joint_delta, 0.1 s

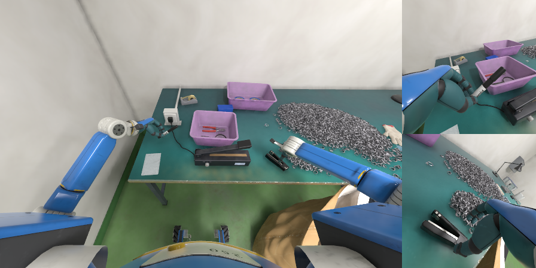R joints 26 65 -51 88 28 -69 101, 536 -481 87, 0 0 -100, 51 -86 0, 65, tips 15 7 125, 22 87 126, 4 87 125. L joints 14 40 -9 108 56 -63 35, 571 194 253, 0 -57 -82, -100 0 0, 6, tips 16 -37 123, 20 -58 124, 4 -58 124. Torso joints 716. Base. Head 0 49. Camera 131 -1 754, 66 0 -75, 0 -100 0

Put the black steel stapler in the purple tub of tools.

R500489498484495504502500t500500500i500500500m500500500 L500500500500500500500494t505468483i500524487m500508497 B500500500
